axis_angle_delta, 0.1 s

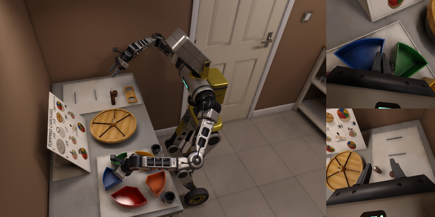R 512 -283 236, 71 9 -70, 13 -99 0, 52. L 590 328 38, 48 -41 -78, -66 -76 0, 3. Base. Camera 579 1116 1188, -21 -71 -68, -97 26 3

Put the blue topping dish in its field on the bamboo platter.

right position: 0.0 0.0 0.0
left position: 0.1 -0.5 2.3; rotation: 0.06 -0.14 0.99 0.5; gripper: 0.0
base: 0.0 0.0 0.0
